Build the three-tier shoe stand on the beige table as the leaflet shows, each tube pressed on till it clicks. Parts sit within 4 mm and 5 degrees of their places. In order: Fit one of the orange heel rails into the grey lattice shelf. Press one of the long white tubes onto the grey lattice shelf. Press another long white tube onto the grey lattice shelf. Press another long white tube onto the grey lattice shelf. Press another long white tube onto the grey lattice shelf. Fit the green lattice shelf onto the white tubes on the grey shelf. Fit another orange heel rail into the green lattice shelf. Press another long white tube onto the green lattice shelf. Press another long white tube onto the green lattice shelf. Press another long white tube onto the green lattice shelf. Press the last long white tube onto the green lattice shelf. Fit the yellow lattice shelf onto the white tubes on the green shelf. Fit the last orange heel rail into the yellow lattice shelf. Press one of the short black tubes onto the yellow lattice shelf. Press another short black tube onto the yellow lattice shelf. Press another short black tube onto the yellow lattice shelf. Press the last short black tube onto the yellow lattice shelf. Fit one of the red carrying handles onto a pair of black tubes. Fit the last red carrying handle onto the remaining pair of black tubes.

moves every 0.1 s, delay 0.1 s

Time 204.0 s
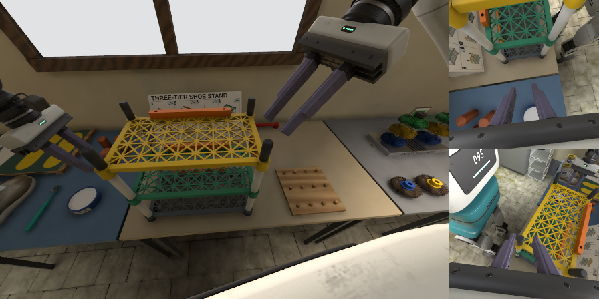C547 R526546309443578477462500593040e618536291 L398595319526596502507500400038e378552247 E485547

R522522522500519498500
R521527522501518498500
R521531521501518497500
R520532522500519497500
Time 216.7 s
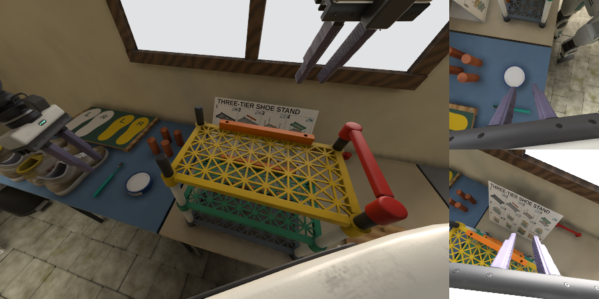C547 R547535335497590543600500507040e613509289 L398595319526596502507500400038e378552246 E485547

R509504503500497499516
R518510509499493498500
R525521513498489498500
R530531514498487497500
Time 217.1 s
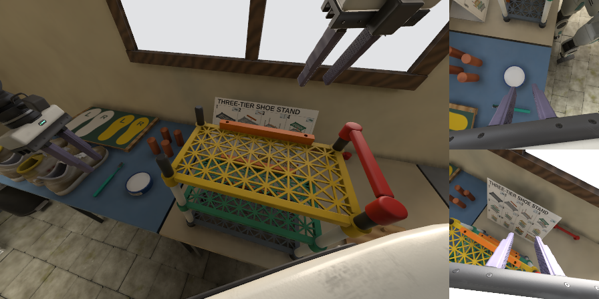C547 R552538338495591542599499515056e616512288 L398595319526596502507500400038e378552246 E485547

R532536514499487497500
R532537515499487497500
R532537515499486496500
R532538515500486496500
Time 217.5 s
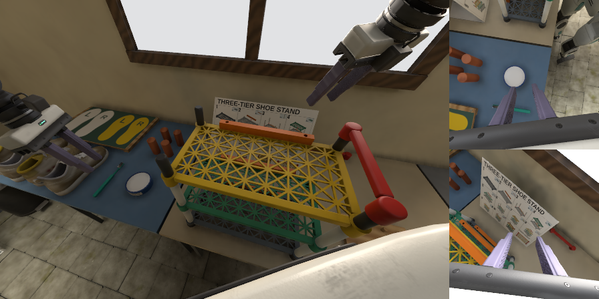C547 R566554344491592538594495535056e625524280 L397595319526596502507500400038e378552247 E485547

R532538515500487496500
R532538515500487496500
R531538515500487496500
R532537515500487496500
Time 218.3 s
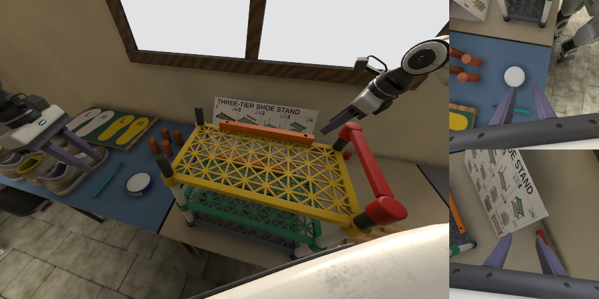C547 R594588358486593533571486569056e633535267 L398595319526596502507500400038e378552246 E485547

R531537515502487496500
R531538515502487496500
R531537515502486497500
R530537515502487497500
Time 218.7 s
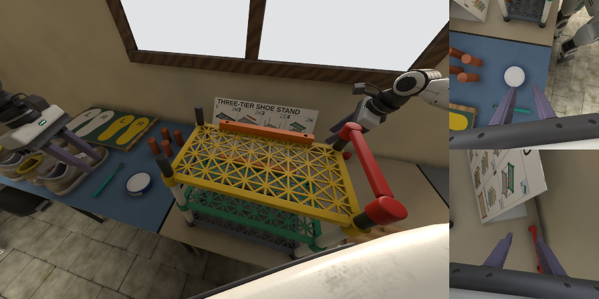C547 R610607365484594531552481584056e631537271 L398595319526596502507500400038e378552246 E485547

R530537515502487496500e493501517
R529536514502487496500e491502521
R527535514503488497500e488505523
R525534513503489497500
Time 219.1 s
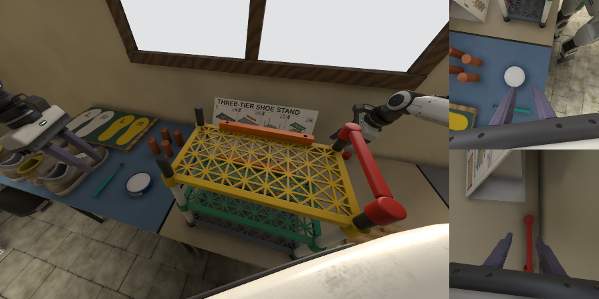C547 R621622371482594530536477591056e628537277 L397595319526597502507500400038e378551246 E485547

R520530510502492498500
R514524507501494498500
R507513503
hold
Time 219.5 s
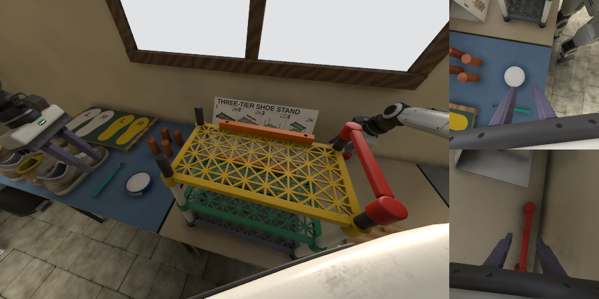C547 R629634375481593530524475594056e621544287 L397594319526597502507500400038e378551246 E485547

R500500500501500500500
hold
R500500500
hold
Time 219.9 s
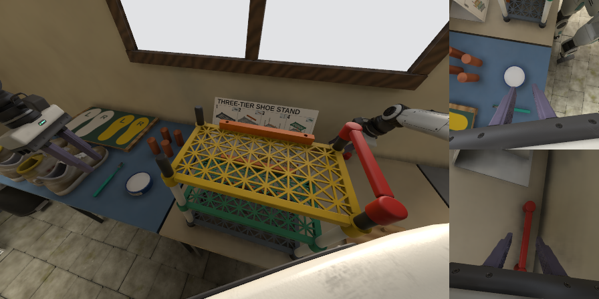C547 R629634375481593531524474593056e621544287 L397594319526596502507500400038e378552246 E485547

hold
R501500499
hold
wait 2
R499509501
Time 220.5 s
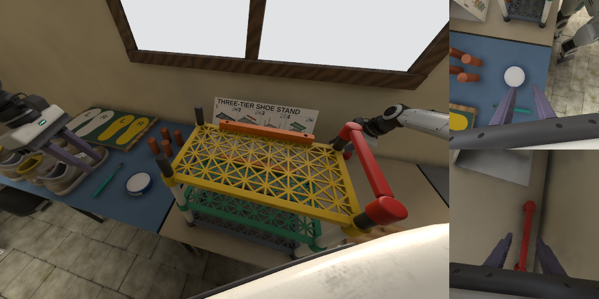C547 R629634375481593531524474593056e621543287 L398594319526596502507500400038e378552247 E485547

R499518502499500500500
R499521503
R500519501
R500511500
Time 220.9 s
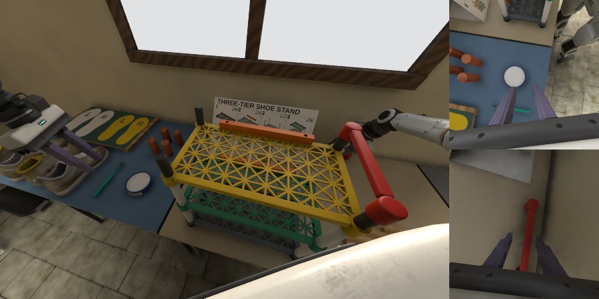C547 R629640376481593530524475594056e618547290 L398594319526596502507500400038e378552246 E485547

hold
hold
hold
R501500500500500500460
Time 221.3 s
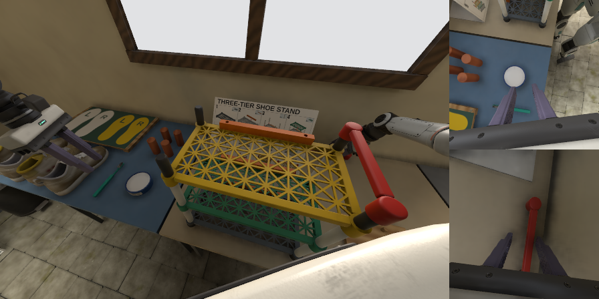C547 R629643376481593530524475594056e617549291 L398594319526596502507500400038e378552247 E485547

R500500500500500500460
R500500500500500500460
hold
hold
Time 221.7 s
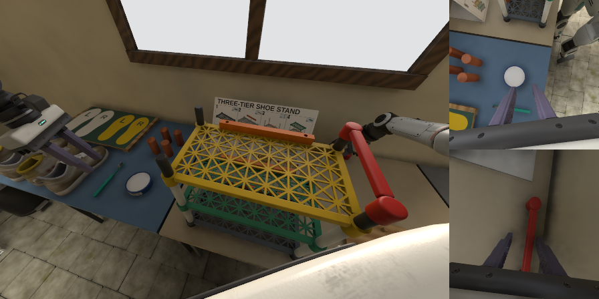C547 R629643376481593530524475594056e617549291 L398594319526596502507500400038e378552247 E485547

hold
hold
R500500500500500500460
R500501500500500500476
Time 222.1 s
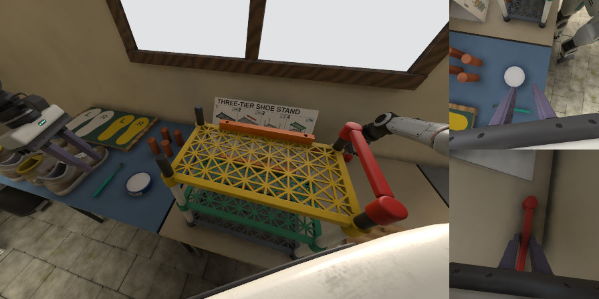C547 R629643376481593530524475594020e617549291 L398594319526596502507500400038e378552247 E485547

R500501500
hold
hold
R499491498
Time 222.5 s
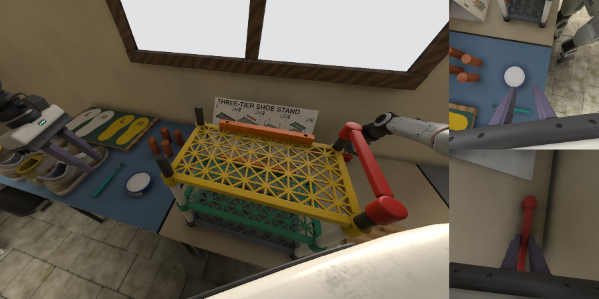C547 R629643376481593530524475594019e617549291 L398594319526596502507500400038e378552247 E485547

R498475496
R497460493
R496451491
R495448490
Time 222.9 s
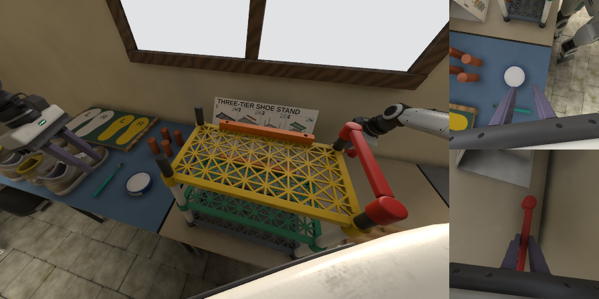C547 R628630373482593530524474594019e623543285 L398594319526596502507500400038e378552247 E485547

R494448489499499500500
R493448489499498500500
R491448489
R489448488499498501500
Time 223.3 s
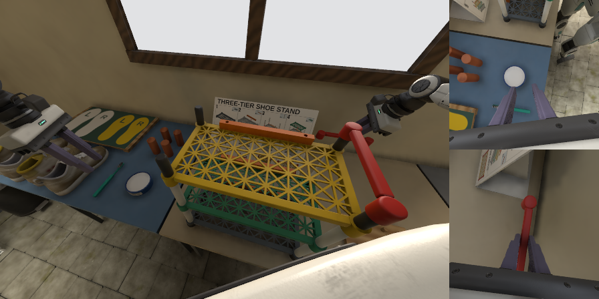C547 R626606369482594530523474594019e629537275 L398594319526596502507500400038e378552247 E485547

R488449488499497501500
R486450488499496501500
R483451488499495501500
R480452487499494500500
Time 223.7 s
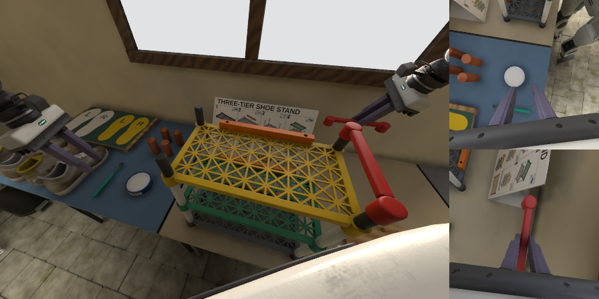C547 R619581362479594528518475595019e632534270 L398594319526596502507500400038e378552247 E485547

R476453486499494500500
R472456485498493501500e496489506
R467460485498491501500e495487507
R462465484498489500500
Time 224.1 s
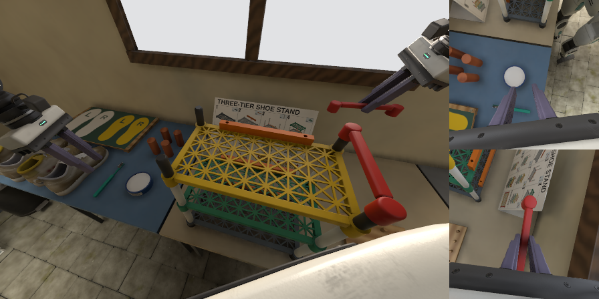C547 R609564357477594525509477597019e631532271 L398595319526596502507500400038e378552246 E485547

R457472483497487500500
R453480484497486500500
R450488485497486501500
R448494484497485501500
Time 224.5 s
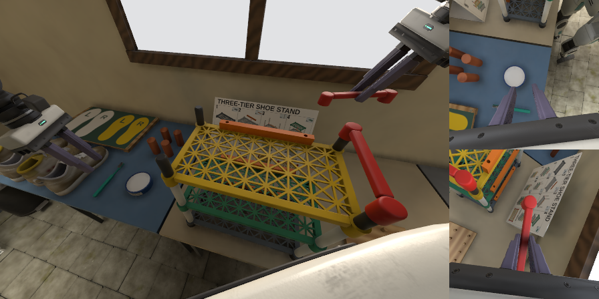C547 R590552349474595517490480597019e628527276 L398595319526597502507500400038e378552247 E485547

R447496484497484500500
R447496485497484500500e488488516
R448496485498485500500e486487517
R448496485498485500500e483489520
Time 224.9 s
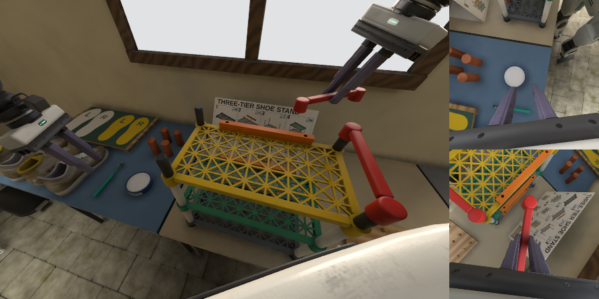C547 R563550341472596505464485592019e622521284 L398595319526597502507500400038e378552246 E485547

R448496484498484500500e480487521
R449496484497484499500e477486522
R449496485498485499500e473487524
R448496485498485499500e470486523
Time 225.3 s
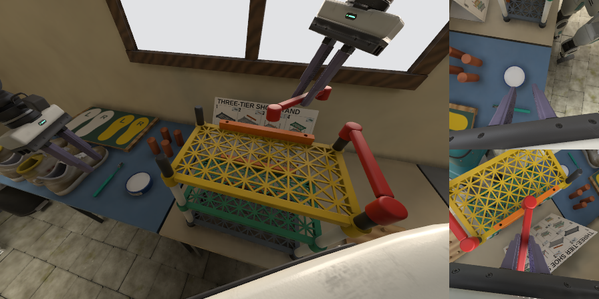C547 R541548334474596495443489581019e611515294 L398595319526597502507500400038e378552247 E485547

R449497485498485499500e467486522
R449496485498485499500e464487521
R449496485498484499500e461488520
R450496485498484499500e456488519
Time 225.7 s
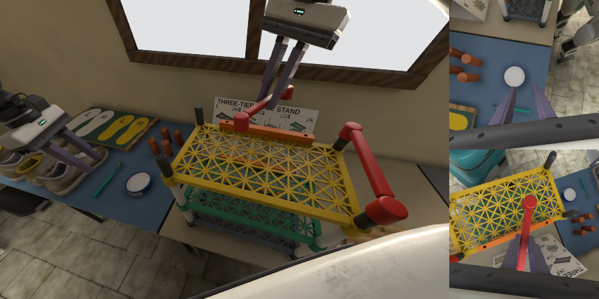C547 R520547327478597487427492568019e599510302 L398594319526597502507500400038e378552247 E485547

R450496485498485499500e454490516
R450497486499485499500e452491513
R451498486499485499500e450492510
R453498486499486499500e449494507
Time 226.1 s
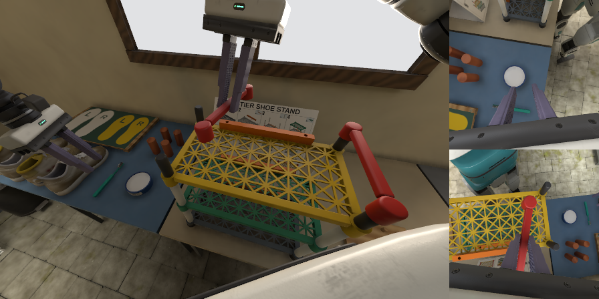C547 R496545320486597479411497546019e572505310 L398594319526597502507500400038e378552247 E485547

R454499487499487498500e449495502
R460502489500488499500
R469506491500490499500
R481506494500494500500
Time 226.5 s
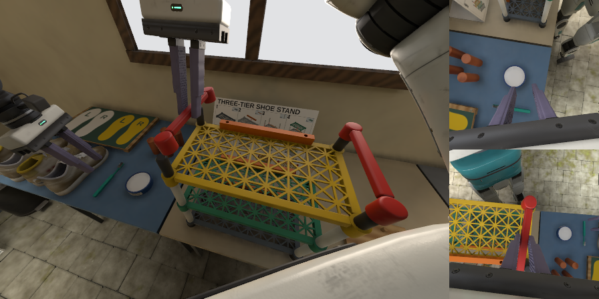C547 R478546315493597475404500528019e552504310 L398595319526597502507500400038e378552247 E485547

R492503498
hold
hold
hold
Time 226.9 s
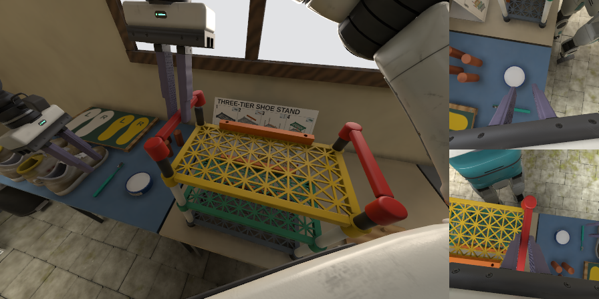C547 R476547314493597475404499527019e550504310 L398595319526596502507500400038e378552247 E485547

R500501501501500503500
R500501501502499507500
R500501501502499510500
R499501501502500511500
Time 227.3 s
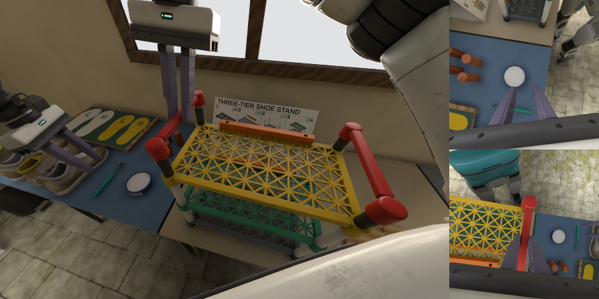C547 R476547314486596477404492526019e553505311 L398595319526596502507500400038e378552246 E485547

R499501500502500510500
R499500500502499507500e517502500
R500500500501499504500
hold
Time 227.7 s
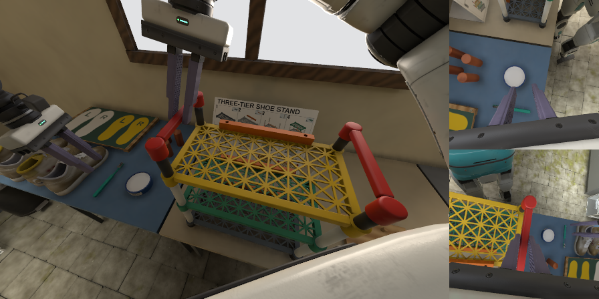C547 R476548314473594480406478525019e563507312 L397594319526596502507500400038e378552247 E485547

hold
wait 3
R500501501
hold
hold
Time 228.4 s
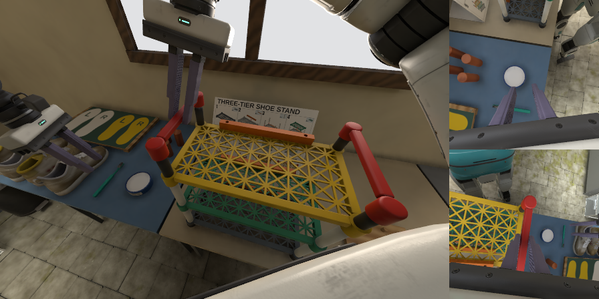C547 R476548315473594480406478525019e564508312 L398594319526596502507500400038e378552247 E485547

hold
R499502499
R499504499
R499507499500501500500
R500509500
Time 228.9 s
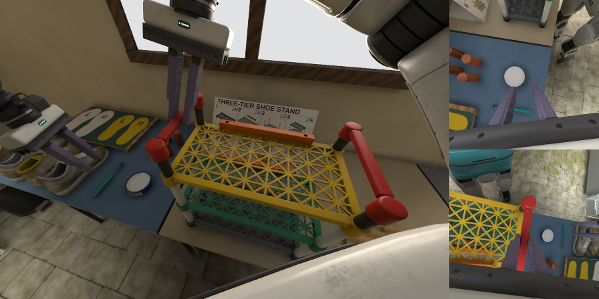C547 R475549314473594480406478525019e564508313 L398594319526596502507500400038e378552247 E485547

R501511500
R500512500
hold
R500503500
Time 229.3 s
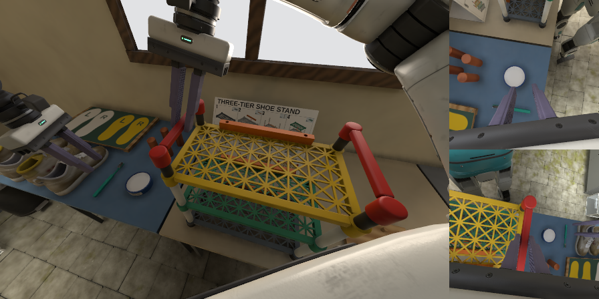C547 R475554314473594480406478525019e565510313 L398594319526596502507500400038e378552246 E485547

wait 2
R500502500500500500521
R500501500
hold
R499500500
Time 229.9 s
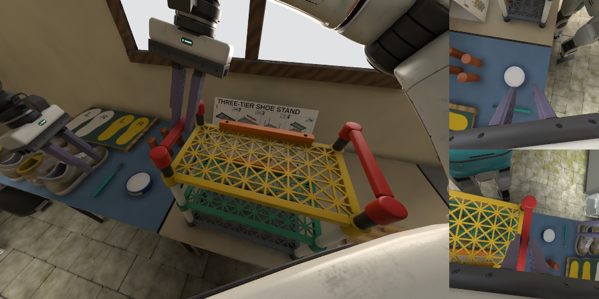C547 R475554314473594480406478526027e565511313 L398595319526596502507500400038e378552247 E485547

hold
hold
hold
hold
R504488498500500500530
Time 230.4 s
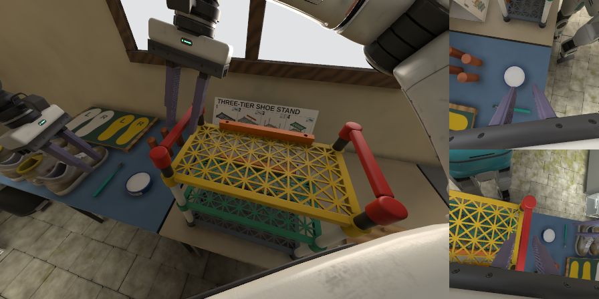C547 R475554314473594480406478526040e565511313 L398594319526596502507500400038e378552246 E485547

R509475496
R516467494e510483492
R522463491
R526462489
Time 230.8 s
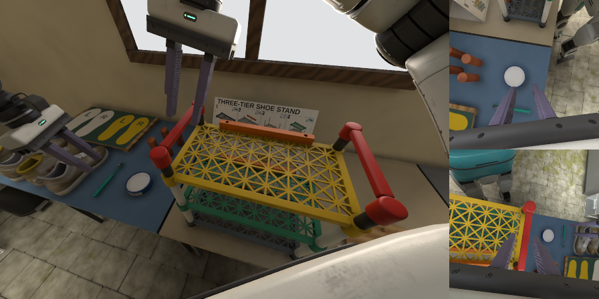C547 R480542312472594480406478526063e569504310 L398594319526596502507500400038e378552247 E485547

R528463488
R528464489e516485490
R526468490e515487490
R522478491e513492492
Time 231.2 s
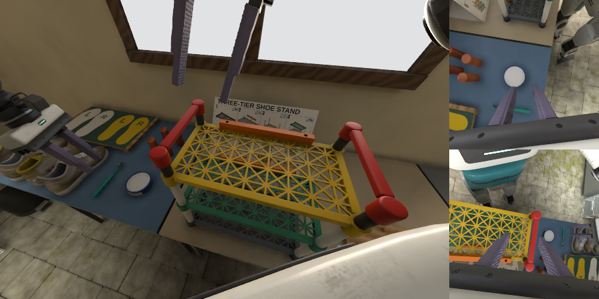C547 R491528308472594481406478526070e575500307 L398594319526596502507500400038e378552246 E485547

R516488493
R509495496
hold
hold
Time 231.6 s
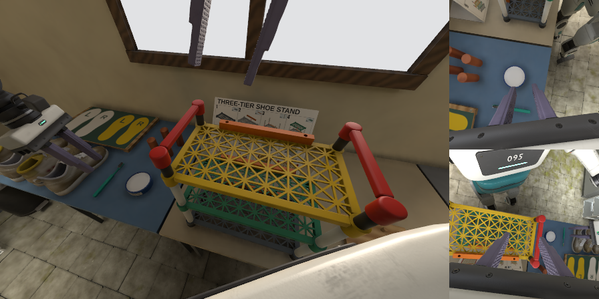C547 R499521305472594480406478526070e579498305 L398595319526596502507500400038e378552247 E485547

hold
hold
hold
hold
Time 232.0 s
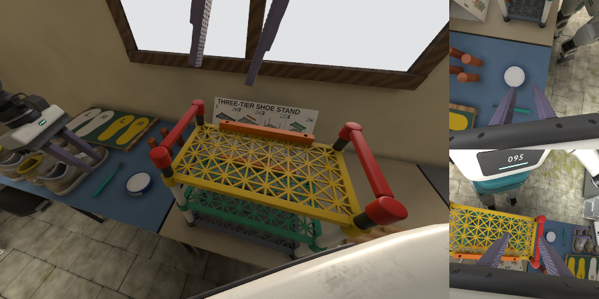C547 R499521305473594480406478526070e579498305 L398595319526596502507500400038e378552247 E485547

hold
hold
hold
hold
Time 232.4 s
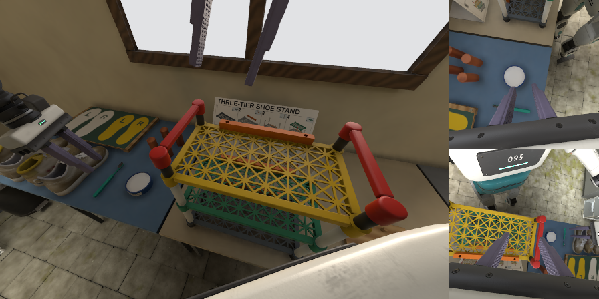C547 R499521305473594480406478526070e579498305 L398595319526596502507500400038e378552246 E485547

hold
hold
hold
hold
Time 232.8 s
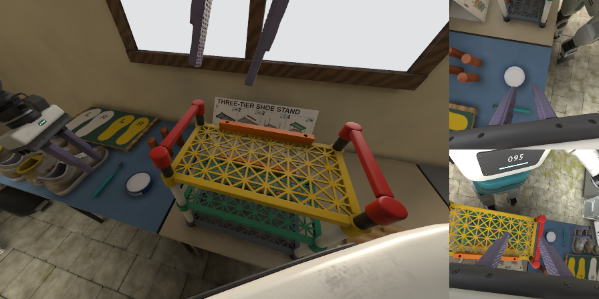C547 R499521305473594480406478526070e579498305 L398595319526596502507500400038e378552246 E485547

done
